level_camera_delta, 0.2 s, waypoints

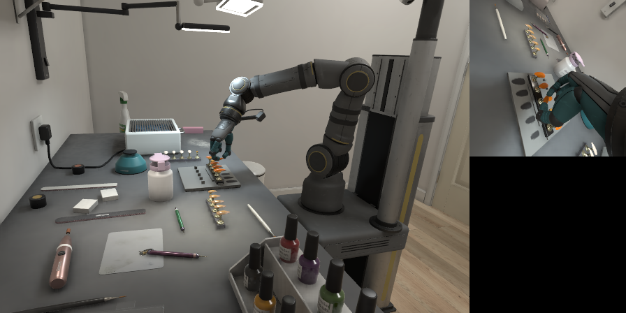R -28 291 845, -1 100 -1, -60 -2 -80, 9, tips 14 24 90, 15 54 91, 6 37 56. Base. Camera 1093, 1 31 95, 100 -4 0

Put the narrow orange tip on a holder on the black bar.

R494498504500519500491t500503499i500497499m500500500 B500499500
